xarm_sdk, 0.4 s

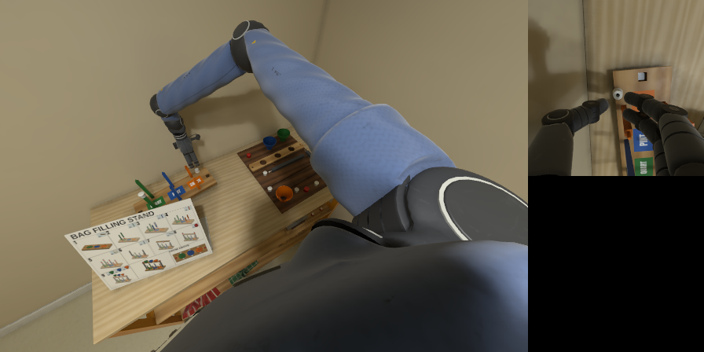R 895 -46 121, -1 0 -100, -100 3 1, 24, tips 0 -24 176, 15 23 178, -15 22 178. Base. Head -31 53. Camera 123 -43 867, 51 -31 -80, -52 -85 0
arm.set_servo_cartesian([895.3, -46.0, 121.2, 179.7, 0.2, -92.0])
arm.set_gripper_position(133)
arm.move_thumb(0.0, -23.8, 176.3)
arm.move_index(15.2, 22.5, 177.7)
arm.move_middle(-15.2, 22.5, 177.9)
base.move(0.0, 0.0, 0.0)
head.move(-31.4, 52.9)

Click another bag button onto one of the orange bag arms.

arm.set_servo_cartesian([895.1, -44.5, 88.4, 179.9, 0.2, -92.0])
arm.set_gripper_position(141)
arm.move_thumb(0.0, -24.8, 176.5)
arm.move_index(15.2, 22.6, 177.4)
arm.move_middle(-15.2, 23.2, 177.8)
